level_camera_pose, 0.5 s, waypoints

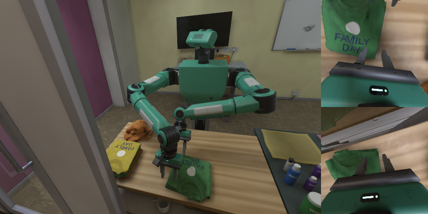R -5 601 447, -5 99 -15, -93 1 37, 47. L 53 597 586, -12 91 -41, -93 5 37, 44. Base. Camera 1458, -3 48 88, 100 7 0
R499650362495599485407501537047 L513649397488591459407505537044 B500500500

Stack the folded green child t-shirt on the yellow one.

R499658361499599483407506537047 L513657396491590458407508536045
